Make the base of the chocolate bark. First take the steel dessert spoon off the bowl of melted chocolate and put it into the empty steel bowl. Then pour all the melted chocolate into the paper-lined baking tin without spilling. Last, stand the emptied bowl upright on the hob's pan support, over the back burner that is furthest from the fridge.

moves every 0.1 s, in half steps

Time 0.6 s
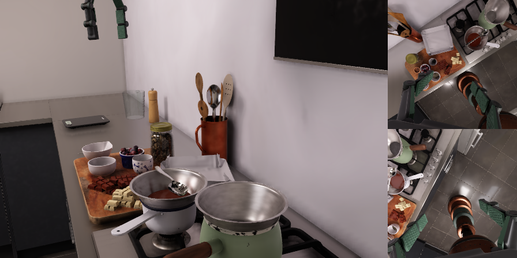C516 R410521380500600500462500408138e354466315 L445508499506600494456497410102e363445545

L512602507472526472460
L521614496467532469460
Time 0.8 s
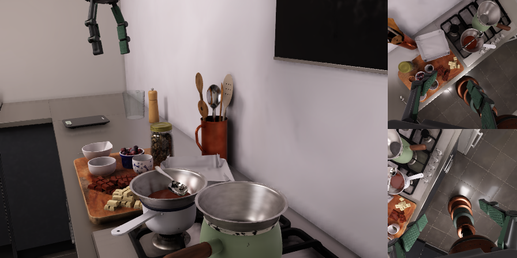C516 R410521380500600500462500408138e354466315 L446518499514598484448494415084e361456553

L527620485466534467460
L537616468464536466462e469610549
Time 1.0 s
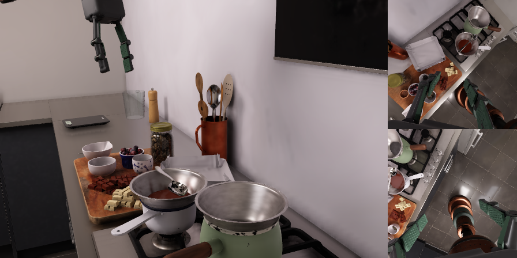C516 R410521380500600500462500408138e354466315 L449529498521594472438490422066e358469560

L543612453465534464500e481574528
L544594447468530468500e500518504
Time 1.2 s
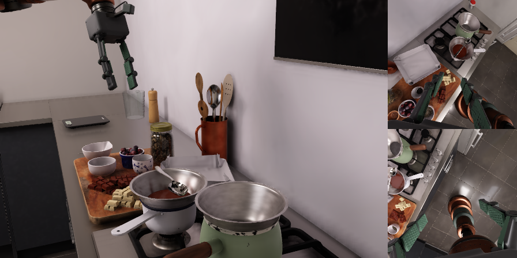C516 R410520380500600500462500408138e354466315 L453539494527588460429489430048e357476563

L542574448474524473500e516484488
L538554457480518479500e525502489
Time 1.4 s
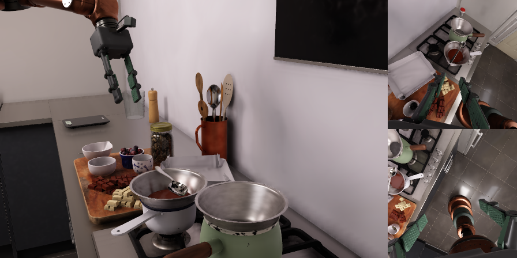C516 R410521380500600500462500408138e354466315 L456545489529582451423490437042e358475562

L539546460483516481500
L547552446480518479500
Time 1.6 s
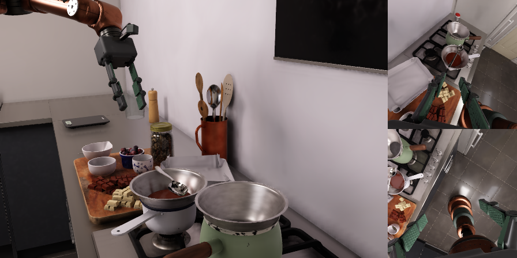C516 R410521380500600500462500408138e354466315 L460549485531578445420491441042e360478562

L558562427476522474500
L565566411474524473500
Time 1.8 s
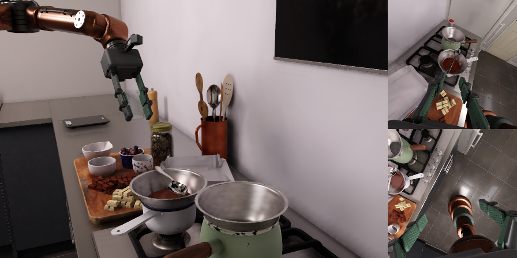C516 R410520380500600500462500408138e354466315 L465555479533570437415493448042e363493562

L569562404476524474500
L562552409480520479500
